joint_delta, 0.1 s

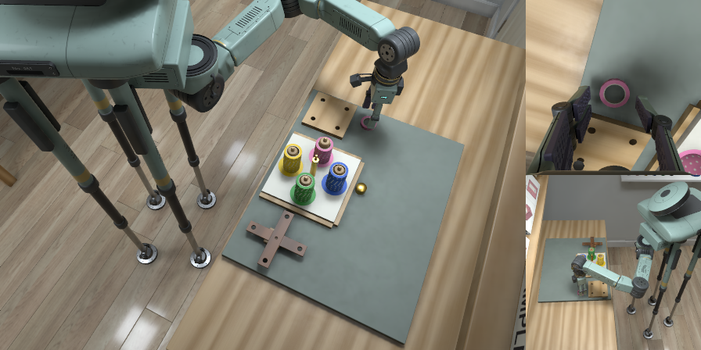R joints -54 100 78 105 77 99 132, 701 6 924, -1 0 -100, -8 -100 0, 58. Torso joints 617. Base. Camera 419 -686 1819, -2 48 -88, 100 3 0

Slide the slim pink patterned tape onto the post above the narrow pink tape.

R502495507504507494497500 B500500500
